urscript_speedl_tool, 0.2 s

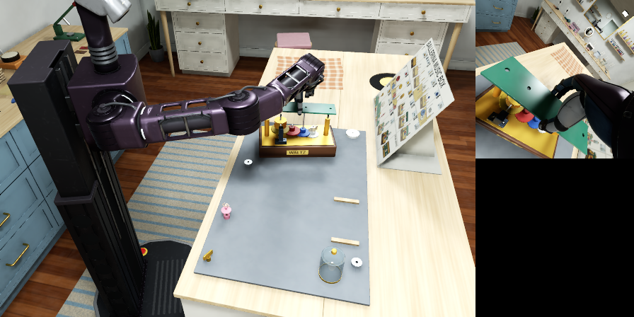R 164 650 1036, 0 100 0, 7 0 100, 51, tips 13 6 105, 20 70 105, 6 70 105, -8 35 47, -18 35 43. Base. Camera 1704, -3 64 77, 100 5 0

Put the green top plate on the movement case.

speedl(in_tool([0.008, 0.028, 0.049, 0.00, -0.01, -0.08]), a=5)
rq_move(140)
set_thumb([0.000, 0.000, 0.000])
set_index([0.000, 0.000, 0.000])
set_middle([0.000, 0.000, 0.000])
set_ring([0.000, 0.000, 0.000])
set_little([0.000, 0.000, 0.000])
set_base([0.000, 0.000, 0.00])
